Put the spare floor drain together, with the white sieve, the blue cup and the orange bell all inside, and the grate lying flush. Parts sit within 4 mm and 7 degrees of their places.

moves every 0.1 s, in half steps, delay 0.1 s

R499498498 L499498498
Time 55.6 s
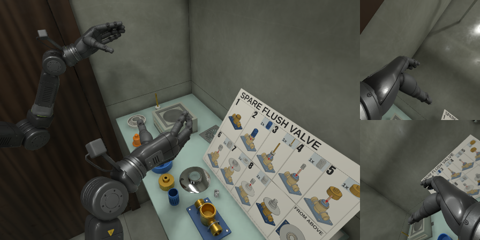C538 R481585358499502600599489501096t515488623i521606624m504606625r487607622l472604602e451644255 L439557437599502483484542411096t515512623i521394624m504394625r487393622l472396602e346631404

B501496499
B504487495
B507474490
B510461485
B513450481
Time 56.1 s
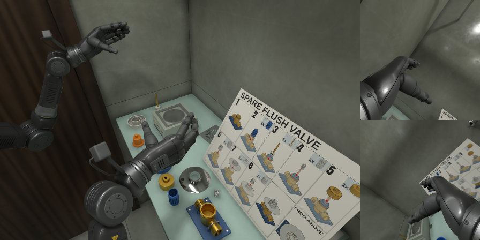C538 R489585351502503600599488499096t515488623i521606624m504606625r487607622l472604602e458644248 L449557431598502481482542411096t515512623i521394624m504394625r487393622l472396602e357631399

B515443478
B517437476
B517436476
B516438477
B515442478
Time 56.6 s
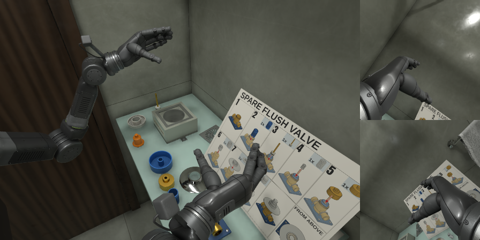C538 R522585323510502600599489491096t515488623i521606624m504606625r487607622l472604602e481644224 L489557406596503473474542413096t515512623i521394624m504394625r487393622l472396602e393631383

B513449480
B511458484
B508471489
B504484494
hold
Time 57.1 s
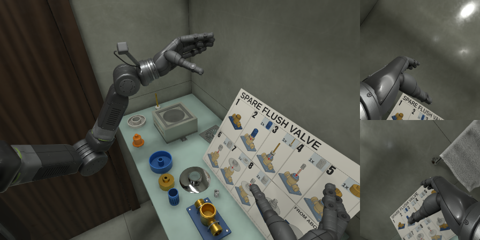C538 R540585304515502599598489486096t515488623i521606624m504606625r487607622l472604602e494644209 L511557389595503468470542414096t515512623i521394624m504394625r487393622l472396602e413631371

hold
hold
hold
hold
hold
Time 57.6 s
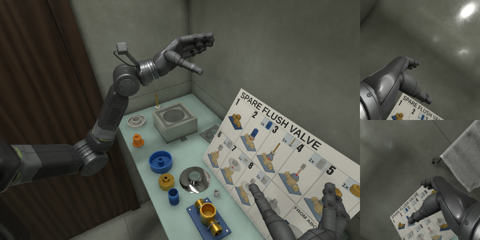C538 R539585305515502599598489486096t515488623i521606624m504606625r487607622l472604602e493644208 L510557389595502468470542414096t515512623i521394624m504394625r487393622l472396602e414631371

hold
hold
hold
Li499500500m500507500r500502500
Li497500500m500533494r500520501l501508504
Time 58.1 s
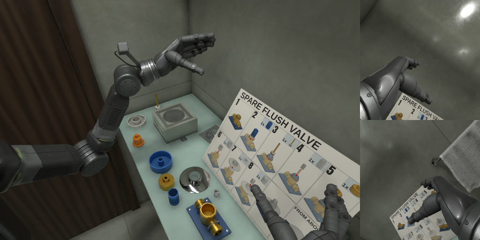C538 R540585305515502599598489486096t515488623i521606624m504606625r487607622l472604602e493644208 L510557389595502468470542414096t515512623i521394624m504395625r487394622l472396602e414631371

Li495500500m501556473r501552487l503537506
Li495500500m502551457r502563458l507561486
Lm502528460r502543447l506554461
Lm501508478r502515460l505528455
Lm501503491r501501486l501504473
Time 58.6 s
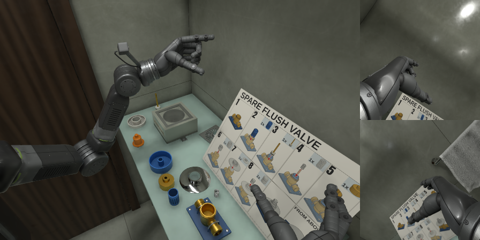C538 R540585305515502599598489486096t515488623i521606624m504606625r487607622l472604602e493644208 L510557389595502468470542414072t515512623i515395624m506456580r490460572l479462572e414631371

Lm500501494r500500498l500500491
Lm500500496r500500498
L495506496503502503500t500496501i500509502r500500496l500500496
L489528488511504512500t500491502i500515502
L483550480520508523500t500489501i500516501
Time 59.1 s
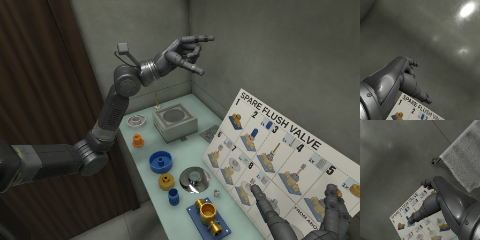C538 R540585305515502599598489486096t515488623i521606624m504606625r487607622l472604602e493644208 L510559388594506467468543416064t515508624i515403625m506456574r490460566l479461561e411631372

L477564475525512529500t500487500i500512500
L474568475528512532500t500490500i500511500
L474568478528512532500t500489500i500512500
L476566479529512530500t500488500i500512500
L476564482528514532500t500489500i500511500
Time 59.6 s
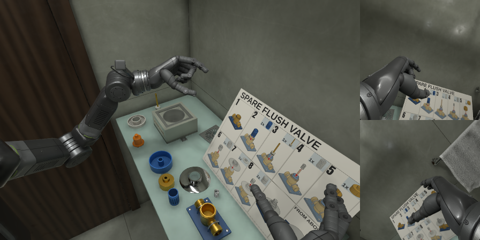C538 R539585305515502599598489486096t515488623i521606624m504606625r487607622l472604602e493644208 L504576383586536463449550430036t515490625i515423626m506456574r490460566l479461560e395627380

L473564482528514532500t500490500i500505500
L472564484528512532500t500491500i500504500
L470566485528512532500t500500499i500504499
L471564488528512532500t500490498i501515497m500500498r500499499l500500498
L469564490528512532500t500498500i500501500m500500499r500499500l501500500
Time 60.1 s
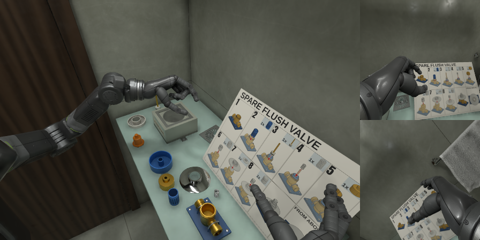C538 R539585305515502599598489486096t515488623i521606624m504606625r487607622l472604602e493644208 L497593380569565467430548448020t515480624i516433625m506456574r490460566l479461560e382620386

L470562492527512531500t500497501m500500501
L468562494528512532500t500500501m500500501r500500501l500500501
L467562495528514532500
L464562496529514530500
L463562497528512529500
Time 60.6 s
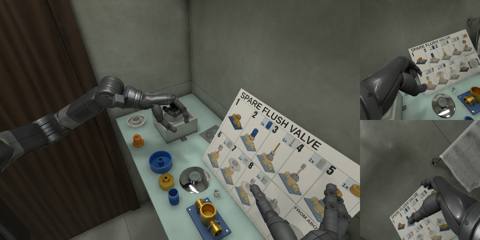C538 R539585305515502599598489486096t515488623i521606624m504606625r487607622l472604602e493644208 L488609379547586479414538466018t515476625i516431625m506456574r490460566l478461560e375614389

L462562499528512532500
L462562502528512532500
L462560504528512532500
L461562506528512532500
L459562507528512532500
